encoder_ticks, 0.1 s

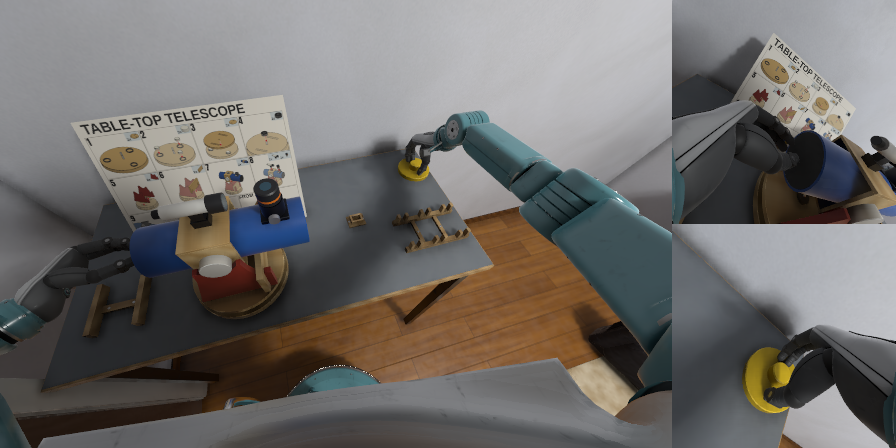R joints 70 29 -54 43 59 -45 -1, 708 -328 27, 0 0 -100, 99 14 0, 47, tips 15 16 124, 23 78 125, 7 78 125. L joints -6 12 43 121 87 -74 32, 406 320 168, 31 -93 -21, -92 -34 17, 12, tips 15 -33 125, 23 -60 125, 7 -60 125. Torso joints 230. Base. Camera 171 -9 549, 55 -7 -83, -13 -99 0
2841,2380,1431,2533,2721,1535,2033,47,15,16,124,23,78,125,7,78,125,1979,2189,2535,3424,3036,1206,2413,12,15,-33,125,23,-60,125,7,-60,125,230,0,0,2048

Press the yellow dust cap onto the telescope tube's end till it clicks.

2841,2380,1431,2533,2721,1535,2033,47,15,16,124,23,78,125,7,78,125,1979,2189,2535,3424,3036,1206,2413,4,15,-37,124,23,-57,125,7,-57,125,230,0,0,2048
